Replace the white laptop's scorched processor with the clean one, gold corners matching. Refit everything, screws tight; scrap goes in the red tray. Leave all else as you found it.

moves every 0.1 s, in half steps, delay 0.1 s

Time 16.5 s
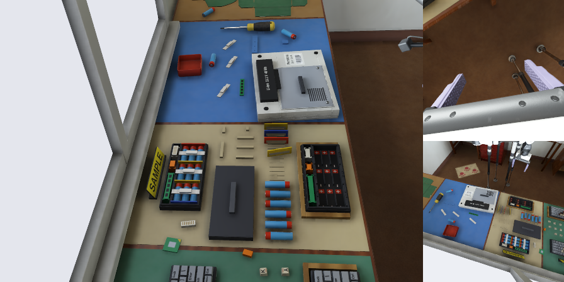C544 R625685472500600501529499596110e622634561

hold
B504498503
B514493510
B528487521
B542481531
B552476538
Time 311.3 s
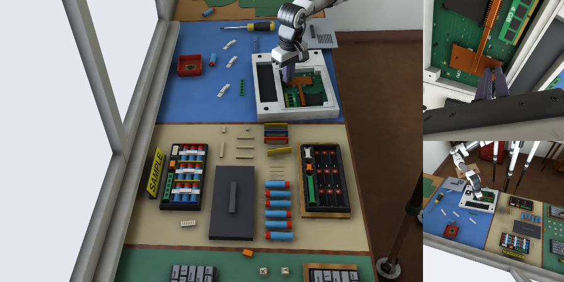C544 R549720550499600501407500462008e617671607

R503502503500630500500
R503502503501618498500
R503502503501576498500
hold
hold
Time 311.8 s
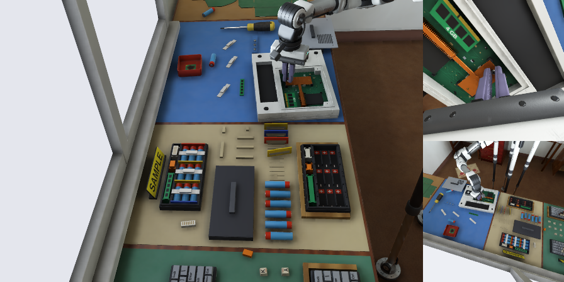C544 R549720550500600500412499548008e618678604

R500500500500500500500
hold
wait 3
R500500500500500500510
R500500500500500500505
hold
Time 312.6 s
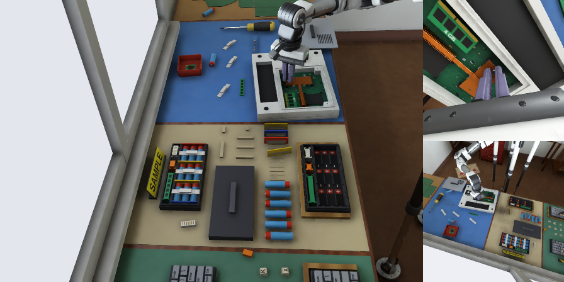C544 R549720550499600500413500549008e618678604

hold
hold
hold
R502500501500476500500
R502502501501430498500
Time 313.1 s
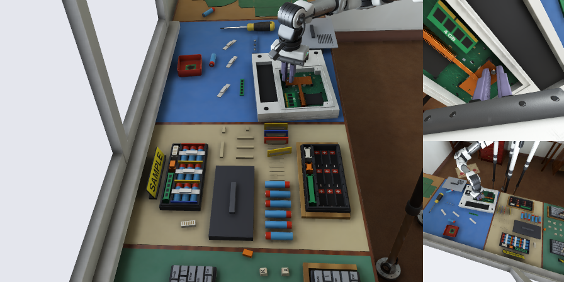C544 R549720550500600500410500544013e618677605

R502502501501390498500
R500500500500374500500
R500500500500370500500e497466513
R500500500500370500500
R500500500500370500500
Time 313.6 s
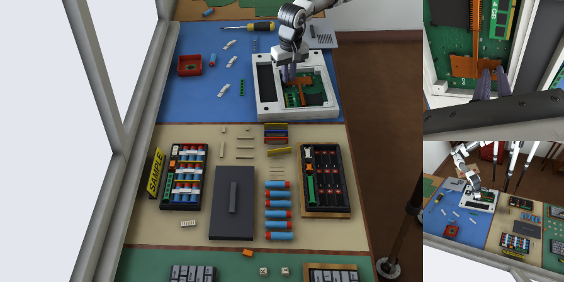C544 R549721550500600501415500447013e617668608

R500498500500370500500
R500498500500370500500e493466508
R500500500500370500500
R500500500500370500500
R498500499500370500500e495472503
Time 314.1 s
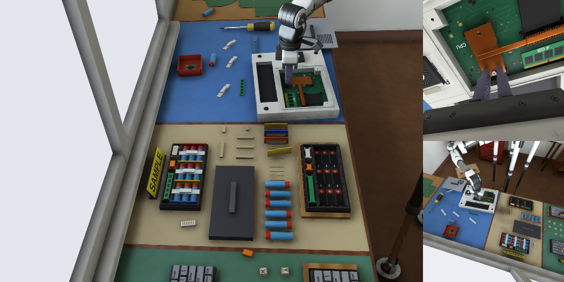C544 R549721550500600500511500401013e616659610

R498500499501370498500
R500500500501370498500
R502500501500370500500e496478502
R500500500498370499500
R499500502500372500500
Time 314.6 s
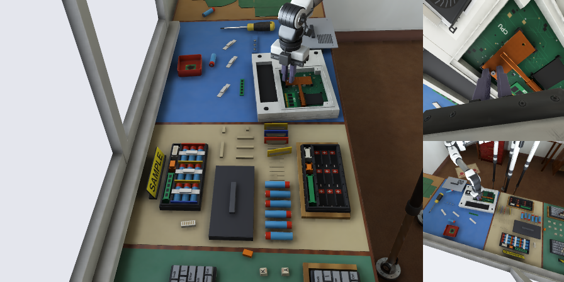C544 R549721550500600500594500466013e614653611

R499498502500372500500e493476499
R500500500500370500500
R498500499500370500500
R500500500501370498500e496486499
R501500498501370498500
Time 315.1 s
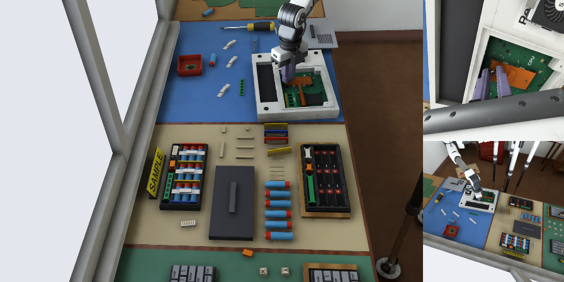C544 R549721550500600500573500569013e613647611

R500500500500370500500
R500500500500370500500
R500498500500370500500e496482499
R500500500501370498500
R500500500500392500500
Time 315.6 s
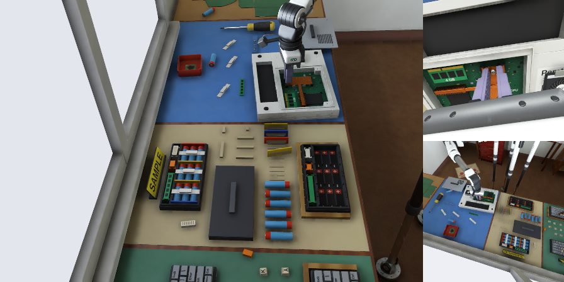C544 R549721550500600500471500596013e612643611

R500498500500440500500
R501500498500480500500
hold
hold
R500500500500500500487
hold
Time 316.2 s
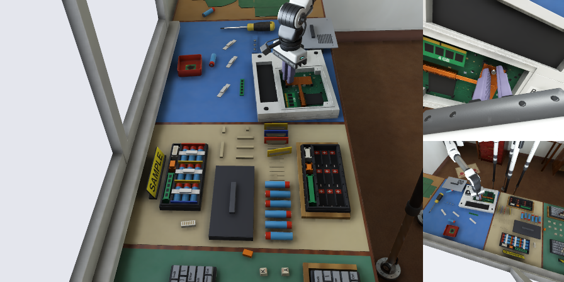C544 R549721550500600500446500584013e612642610

hold
hold
hold
R500500500
R500500500500506500500
R500500500500546500500
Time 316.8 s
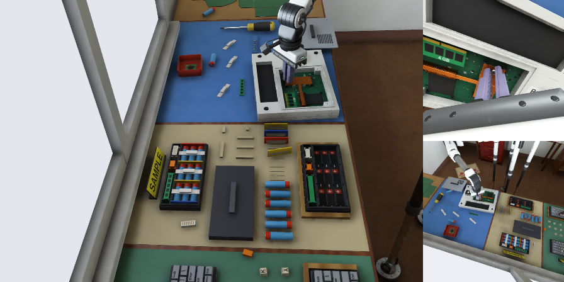C544 R549721550500600500447500585008e612642610

R500500500500592500500
R500500500500622500500
R500500500499628502500
R500500500499630502500
R500500500500630500500e506522502
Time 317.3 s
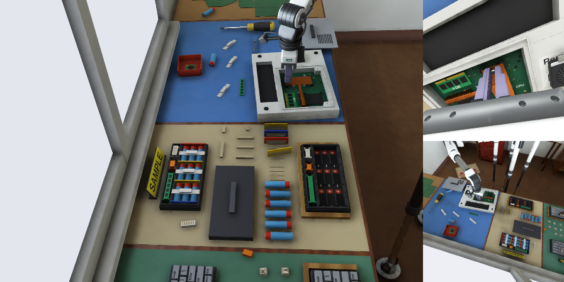C544 R549721550500600500538500593008e612644611

R500500500500630500500
R500500500500630500500
R502500501499630502500
R502500501499630502500
R502500501499630502500
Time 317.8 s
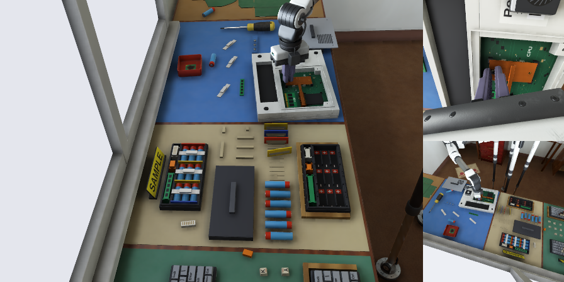C544 R549721550500600500600500507008e613649611

R502500501500630500500
R502500501500630500500
R502500501500630500500
R502502501500630500500
R502502501500630500500e506528500
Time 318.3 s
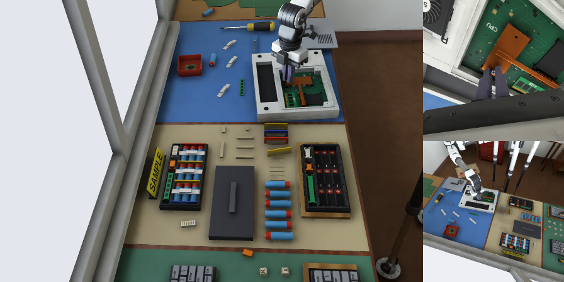C544 R549721550500600501551501414008e614653611

R502502501500630500500
R502502501500630500500
R502502501500630500500
R502502501500630500500
R502502501499630502500
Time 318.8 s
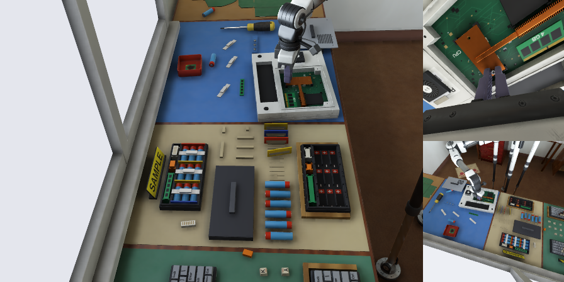C544 R549721550500600501445501416008e615659610

R502502501499630502500e510536495
R502502501498630499500
R502502501498630499500
R502502501500630500500
R503502503500624500500
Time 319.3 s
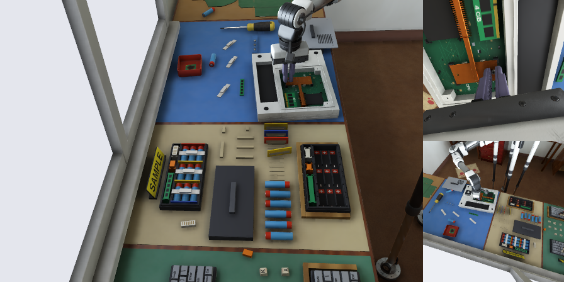C544 R549721550500600500401500512008e617667608

R503502503500586500500
hold
R502502501501508498500
hold
hold
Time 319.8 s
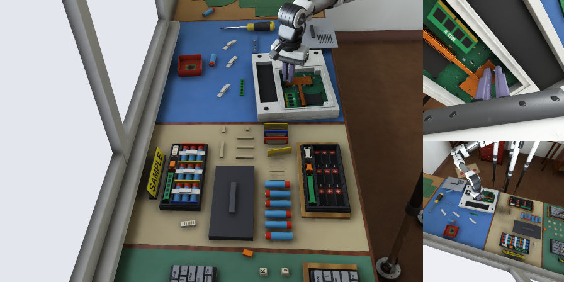C544 R549721550499600500413500549008e617670608

R503502503501498498510
R503502503501498498505
hold
hold
hold
hold
